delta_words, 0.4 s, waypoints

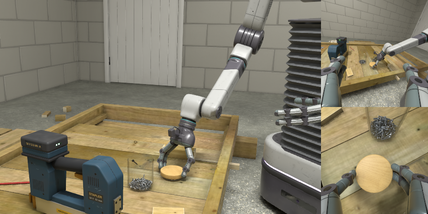R 53 486 1055, -30 89 -34, -75 0 66, 77, tips 0 -49 145, 12 45 147, -12 45 146. L 334 199 800, -77 18 61, 61 -10 79, 126, tips 0 75 145, 12 -74 147, -12 -74 147. Camera 658, 0 24 97, 100 -2 0

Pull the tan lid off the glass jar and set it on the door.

R right 0 tipaway 0 open 31t500479501i500521502m500521502 L right 0 tipaway 0
